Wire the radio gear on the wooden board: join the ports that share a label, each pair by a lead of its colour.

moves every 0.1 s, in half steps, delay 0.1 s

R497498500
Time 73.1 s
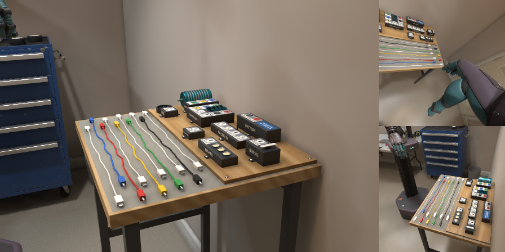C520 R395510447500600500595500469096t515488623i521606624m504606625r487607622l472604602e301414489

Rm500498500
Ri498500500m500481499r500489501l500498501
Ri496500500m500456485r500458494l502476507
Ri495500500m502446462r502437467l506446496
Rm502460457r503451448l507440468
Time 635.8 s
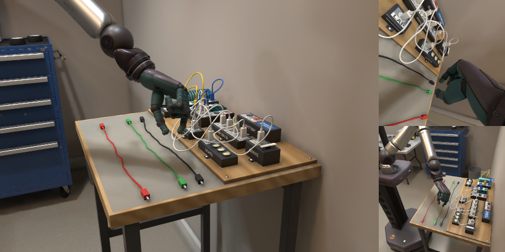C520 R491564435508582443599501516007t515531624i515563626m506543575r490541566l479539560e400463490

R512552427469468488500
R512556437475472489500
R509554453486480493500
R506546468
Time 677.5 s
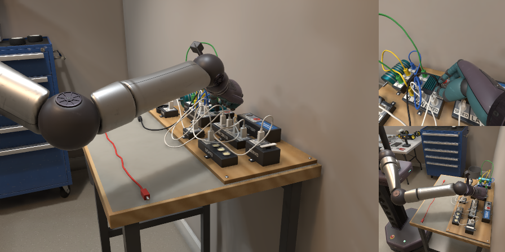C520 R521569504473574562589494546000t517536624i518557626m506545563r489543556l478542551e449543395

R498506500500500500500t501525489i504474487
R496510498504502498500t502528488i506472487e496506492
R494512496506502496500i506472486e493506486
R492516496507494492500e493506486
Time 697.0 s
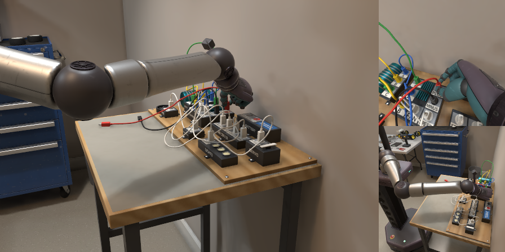C520 R529569507474578557590498543000t516538624i518559625m506545563r490544556l478542551e455532402

R496506498504502498500
R494510498506502494500t502524489i502475488
R492514496507496490500t502525489
R492518498507490488500i503474488
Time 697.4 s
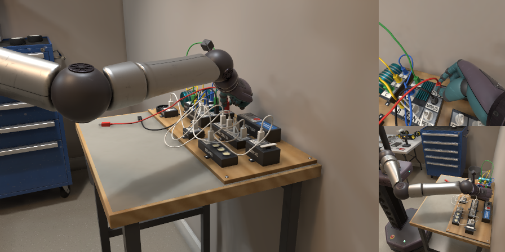C520 R529570507476577560590495543000t516538624i518559625m506545563r490544556l478542551e454534400

R494520498505498492500
R494522500502510496500
R494520500500510498500
R494518500500502500500
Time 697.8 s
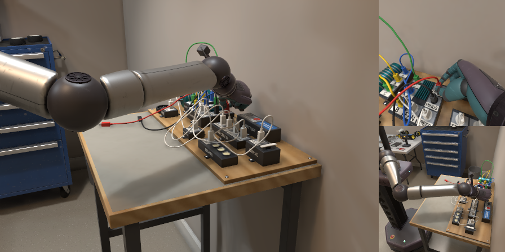C520 R529571507480576562590490542000t517538624i516559625m506545563r490544556l478542551e453536399

R496518500498494500500
hold
hold
R494516500
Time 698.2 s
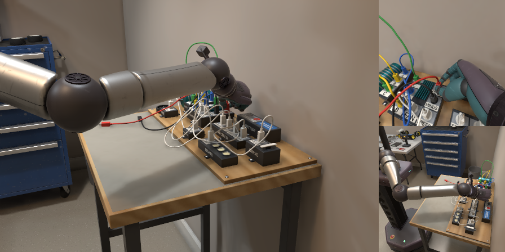C520 R529571507480576562590489543000t518539623i516559625m506545563r490544556l478542551e453537399

hold
Rt499524489
hold
hold
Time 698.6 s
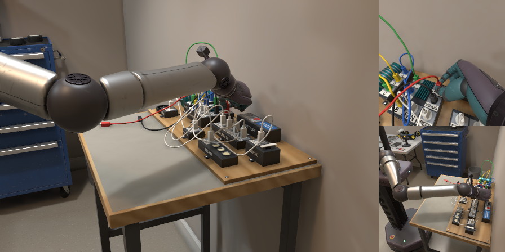C520 R529571507480576562590489543000t518539623i516559625m506545563r490544556l478542551e453537399

hold
hold
Rt498523490i505473487
hold
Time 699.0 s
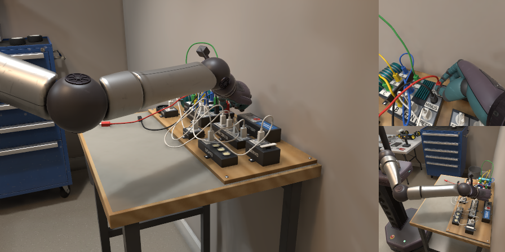C520 R529571507480576562590489543000t518539623i516559625m506545563r490544556l478542551e453537399

hold
hold
hold
R492516502500500500500
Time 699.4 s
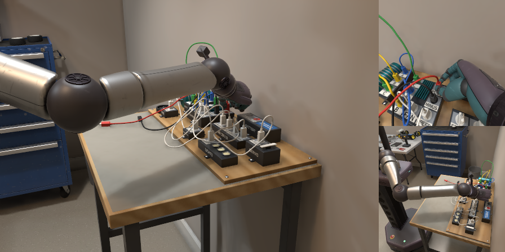C520 R529571506480576562590489543000t518539623i517559625m506545563r490544556l478542551e453537399

R490516505502500498500
R492516500
R496514496498498500500t497523490
R500508498491498513500
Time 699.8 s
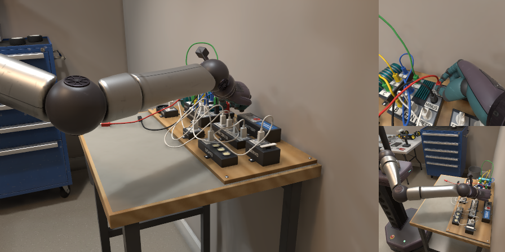C520 R529571506481575563590488542000t518539623i517560625m506545563r490544556l478542551e452537398

R504500502486498525500t497517493i503478491
R502500502485500525500t499506498i501492498
R500500502t500499500i499501500
Rt500498500i497503500
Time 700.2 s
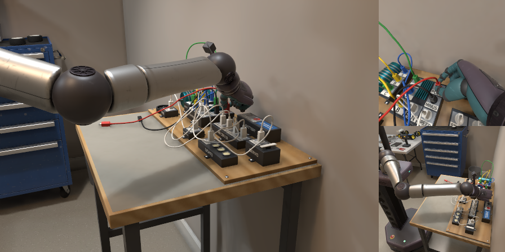C520 R529571506472576558590500543000t518538624i519560626m506545563r490544556l478542551e454534402

Rt500497500i499504500
R498498500i499503500
Ri499501500
Rt499497500m500499505r500499502l500499501
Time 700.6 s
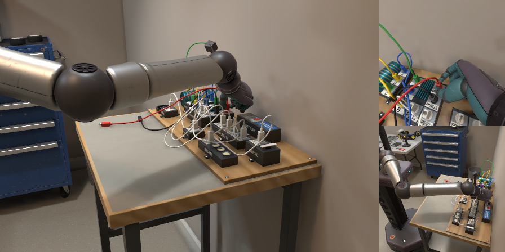C520 R529571507471577557590502543005t518535624i517564626m506545563r490544556l478542551e455533403

R498494498t498496500m500499506r500498506l501497503
R503482490i499500500m500497506r500498504l501498506
R507462478m500498504r500498506l500499504
R508436465496504498500t499499501m500499504r500499505l500500502
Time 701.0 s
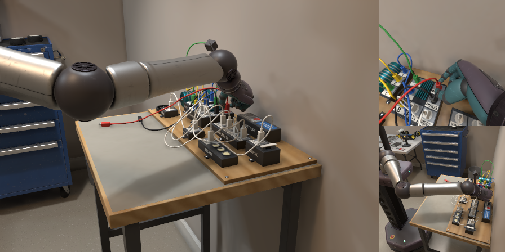C520 R529570506471577557590502543007t516531624i516564626m506543569r490541560l479540555e455532402

R501414458492510496500i499499500m500500502r500499505l500500502
R478410463486520495500m500500502r500500502
R454422471480530493500m500501502r500500501
R431444482474536494500l500500502e481376453
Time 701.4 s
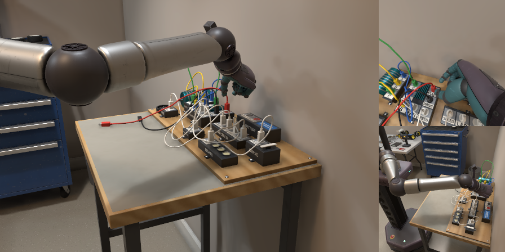C520 R529557500476580555593502537008t515530625i515564626m507542572r490540566l478540558e454524397

R419464489472538494500e478372469
R417480493472540494500m500501501l501500501
R420488495472540496500
R422492497472540498500
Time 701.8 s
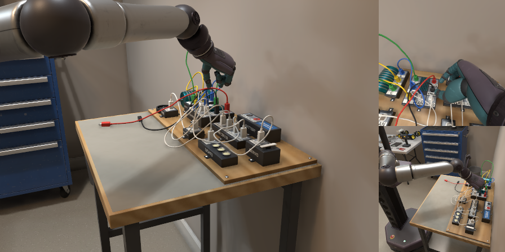C520 R517552497490589545599503516008t515530625i515563626m507543574r490540566l479540559e451503390

R426492499472540500500
R428494498472540500500
R432494498470540502500
R432496500470540504500
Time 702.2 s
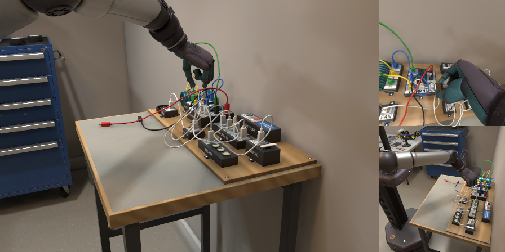C520 R506551497499595532600503493008t515530625i515563626m507544574r490540566l479540559e449488396

R434498502470540506500e505458578
R434500502470540508500
R436500502473540510500
R436502504473540512500
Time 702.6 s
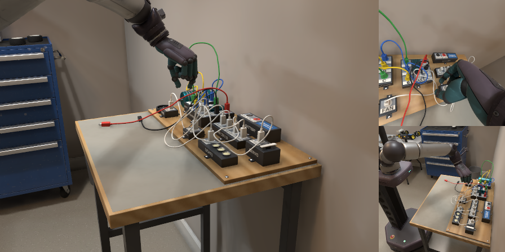C520 R496552496502599516595503470008t515530625i515563626m507544574r490540566l479540559e449479408

R436502506473540514500
R436504506473540516500
R438506508473538518500
R440508508475538518500
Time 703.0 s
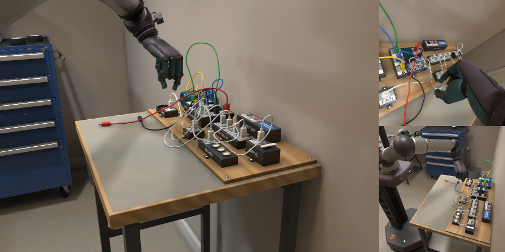C520 R484552497496600500585504447008t515530625i515563626m507544574r490540566l479540559e450477424

R440510510477538519500e501510580
R440510510477540519500e493502581
R441512512477540521500e489498583
R441514514479538521500e485498581
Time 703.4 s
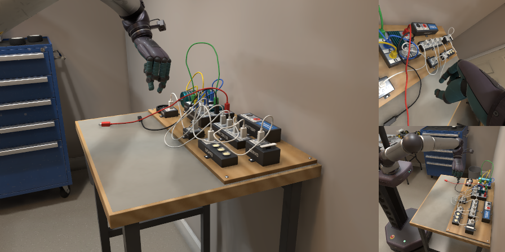C520 R476554498485598490573504431008t515530625i515563626m507544574r490540566l479540559e450478434

R441516514481538523500e485500575
R443518516484538525500e486508571
R443520518484540525500e488514567
R443524520486540527500e490520565
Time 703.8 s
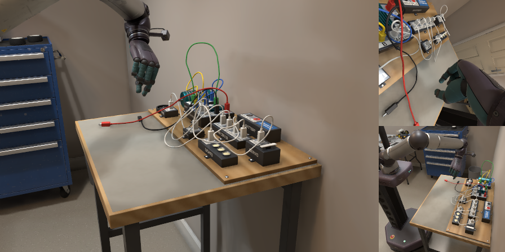C520 R466557500470594485555504417008t515530625i515563626m507544574r490540566l479540559e448477446

R443528522488540527500e490522561
R443532522490538527500e489522557
R441534522490538529500e489524553
R439542522492538529500e499538542
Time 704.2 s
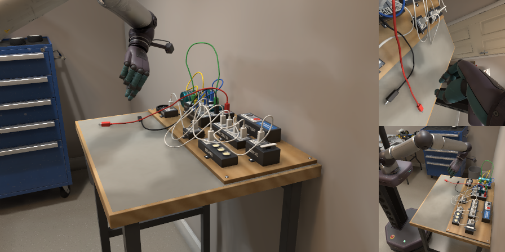C520 R456561504453587487535504406008t515530625i515563626m507544574r490540566l479540559e446480456

R439550520494540528500e508550528
R443558516496538526500
R449562511497534524500
R458558507499522518500
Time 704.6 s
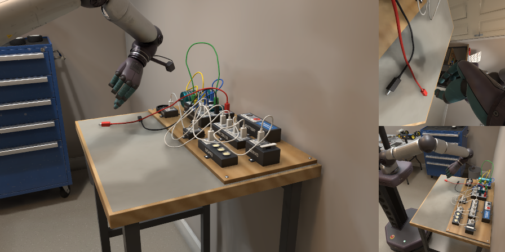C520 R446569508438579495513504401008t515530625i515563626m507544574r490540566l479540559e446487462

R468550504501512510500
R482532501
hold
hold
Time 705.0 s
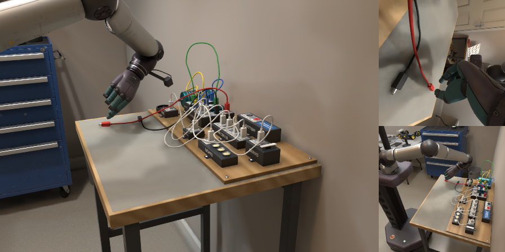C520 R441577509433575500505505400008t515530625i515563626m507544574r490540566l479540559e448494462

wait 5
R500498496
hold
hold
R492512498
R484524499500498502500
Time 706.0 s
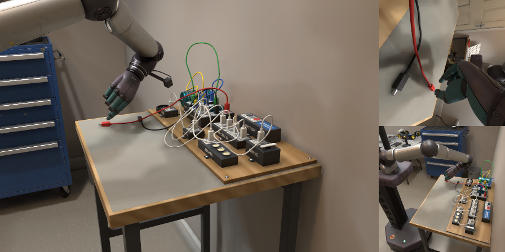C520 R441577509433575500505505400008t515530625i515563626m507544574r490540566l479540559e449494462

R484532499
R490532499
R496526498
R498520498
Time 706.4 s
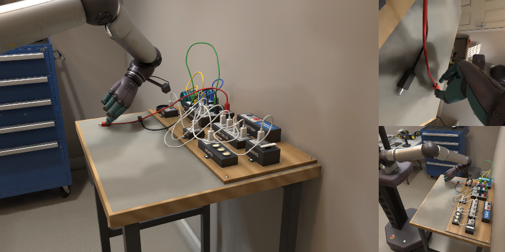C520 R439582509433574499506505400008t515530625i515563626m507544574r490540566l479540559e449496463

hold
R498504498
hold
Rt500506500i501493500
hold
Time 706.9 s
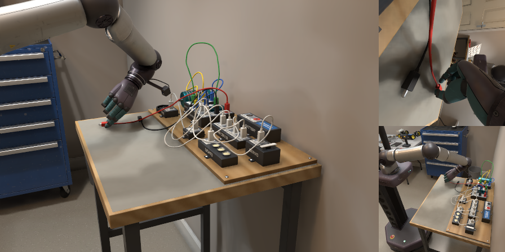C520 R439584509433574499506505400008t515530625i515563626m507544574r490540566l479540559e449498464

Rt500506499i501492499
Rt500506500i502490499
Rt500501500i501492499
Rt501509497i503486495m500500499r500500499
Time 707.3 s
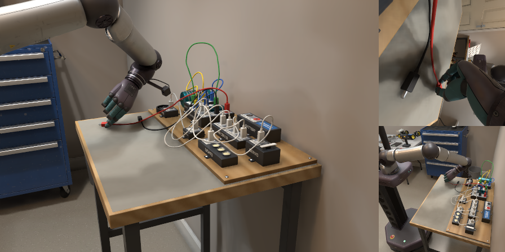C520 R439583509433574499506504400001t515536625i515560627m507544574r490540566l479540559e449498464

Rt502518492i504479491m500500497r500500497l500500497
Rt502524490i505474488
Rt502521491i505473488m500500497r500500497
Rt502520492i505472488m500500497r500500497l501501498
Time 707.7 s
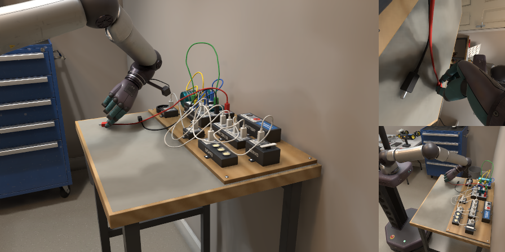C520 R439583509433574499506504400000t516539624i515560627m507544572r490540563l479540557e449498464

Rm500500497l501501498
Rm500500497r500500497l500501498
hold
Rm500500497r500501497l500500498
hold
R498496502m500500497l500501498
R500484500m500500497r499501499
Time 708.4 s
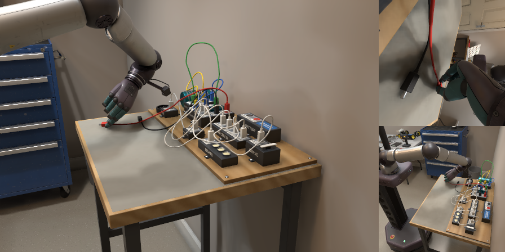C520 R439583509433574499506504400000t515539624i515560627m507544566r490541558l479541553e449498464

R510462493504496496500
R523436483503488488500t502517493i504476490m500501499r500501499l500500499
R542420469503480480500t501511497i502483494m500501499r500501499
R560418458502472474500t501509497i503485495
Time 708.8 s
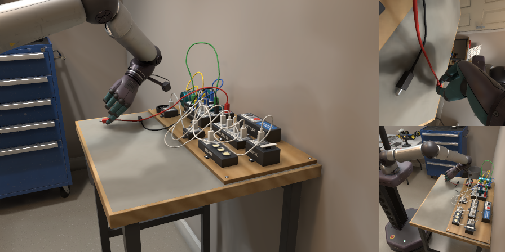C520 R440579508434575498509505401000t515538624i515558627m507544563r490542557l478542551e449494462

R571426450504468470500t501510497r500501499
R577436447506466468500t502512496i502487495
R577446445508464467500
R575454447510464469500
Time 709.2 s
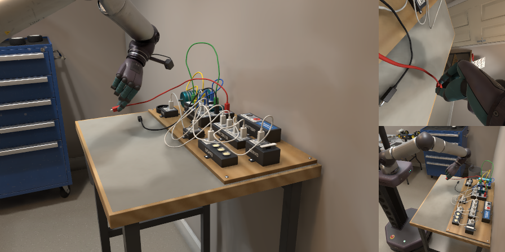C520 R451567501448585491525505403001t515536625i517557626m507545562r490543556l478542551e446481457

R571460448510464469500
R569466448512464469500
R569468450514464469500
R569472452516464471500
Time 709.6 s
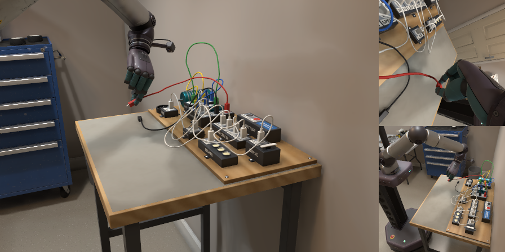C520 R464561493465593487545504411001t515535625i516557626m507545562r490543556l478542551e443470448

R569472456518464471500
R570476458518464473500
R570476460520464473500
R570478462522464475500
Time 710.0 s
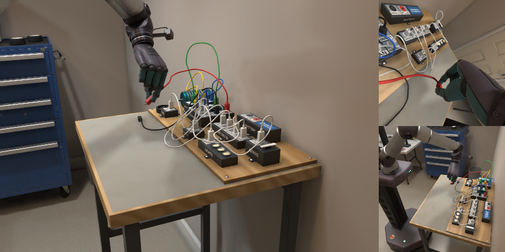C520 R476557486483598491563504422001t515535625i516557626m507545562r490543556l478542551e439461438

R572480466525464476500
R574482467525464478500t502514496
R576484469525464478500i502487496
R577486473527464480500t503516495i503485495
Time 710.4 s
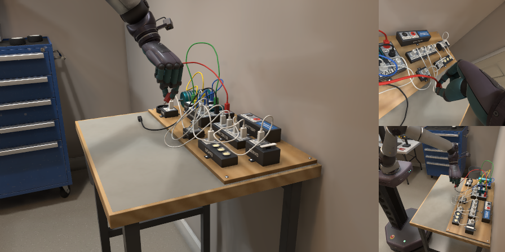C520 R489554481497600502578503437001t515536625i516557626m507545562r490543556l478542551e434455427

R579486477527464480500t503518493i503482493
R581488481529464482500t503520492i503479491
R585492483529466484500t503522491i503477490
R587496487531466486500t503524490i504476490
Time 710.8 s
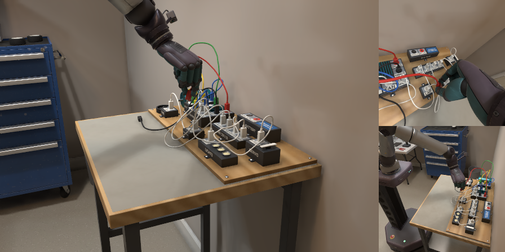C520 R502552478506598517589502455000t516536624i516557626m507545562r490543556l478542551e432454416

R592498490531466486500
R594500496533464488500
R598502500533464490500i504475489
R602508504534464492500
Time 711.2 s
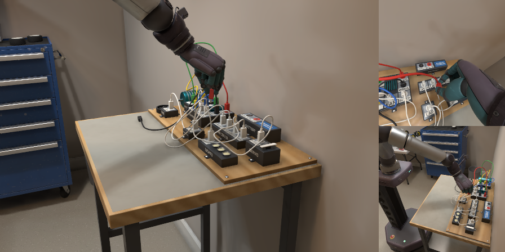C520 R519551477507593537597502476000t516537624i517558626m507545562r490543556l478542551e437463403

R607516507534464494500
R613526513534464494500
R605538518532468496500
R591550520528472498500
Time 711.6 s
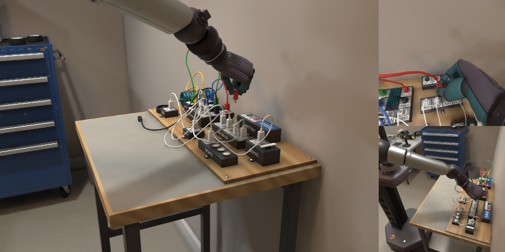C520 R533553479502586551600501495000t516537624i516557626m507545562r490543556l478542551e444479394

R565556522522480499500
R539554522
R519542517
R507522512t503517494i503482493
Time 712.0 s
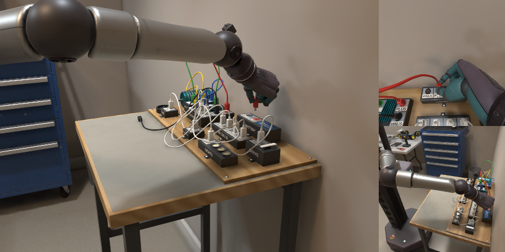C520 R546561483495578562600500508000t516537624i516557626m507545562r490543556l478542551e452507392

R500510506502500500500t502511497i502488496
hold
R498500500t502512496
hold
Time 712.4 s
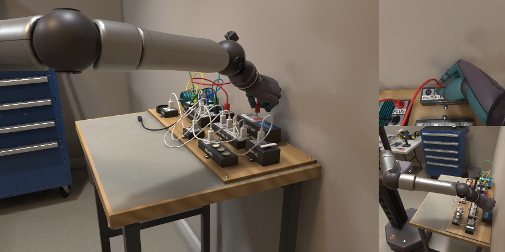C520 R547564484495578563600500508001t516536625i516558626m507545562r490543556l478542551e453510394

hold
hold
R498498502
R496498502
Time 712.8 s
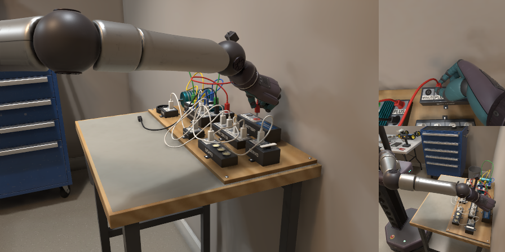C520 R547564484495577563600500508001t516536625i516558626m507545562r490543556l478542551e453510394

hold
hold
R498498500
hold
